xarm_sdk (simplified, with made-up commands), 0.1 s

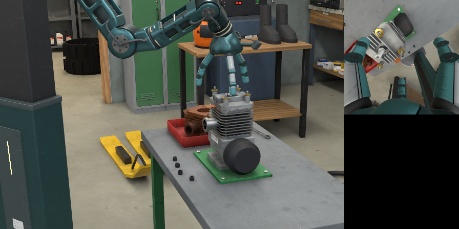R 295 -430 287, 0 0 -100, -95 30 0, 148, tips 0 -84 153, 73 42 153, -73 42 152. Base. Camera -1030 -1163 664, 78 55 -30, 57 -82 -3
arm.set_servo_cartesian([295.5, -430.2, 286.9, 179.8, 0.0, -107.3])
arm.set_gripper_position(850)
arm.move_thumb(0.0, -84.1, 152.7)
arm.move_index(73.1, 42.2, 152.5)
arm.move_middle(-72.9, 42.1, 152.4)
base.move(0.0, 0.0, 0.0)

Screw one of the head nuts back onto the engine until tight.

arm.set_servo_cartesian([295.3, -422.7, 296.3, 181.8, -0.9, -108.1])
arm.set_gripper_position(812)
arm.move_thumb(0.0, -74.6, 152.7)
arm.move_index(68.5, 39.7, 152.5)
arm.move_middle(-67.4, 39.1, 152.4)
